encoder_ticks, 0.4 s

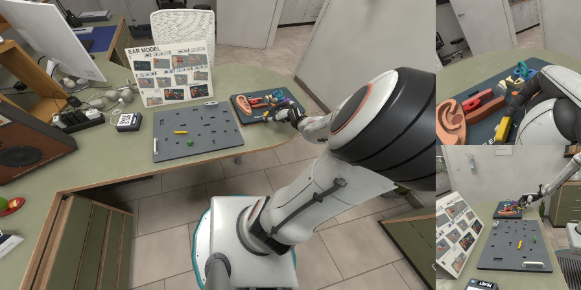R joints 36 4 136 91 47 -86, 584 -111 51, 45 62 -64, 83 -55 5, 25, tips 22 35 176, 22 101 178, 9 61 92, -14 58 82, -30 58 75. Torso joints 297. Camera 12 156 602, 56 0 -83, 0 -100 0
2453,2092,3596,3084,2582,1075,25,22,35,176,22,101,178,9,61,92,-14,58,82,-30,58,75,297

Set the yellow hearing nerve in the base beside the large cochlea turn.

2386,2019,3562,2903,2398,1375,10,22,44,175,23,92,176,9,64,89,-14,61,80,-30,59,72,297
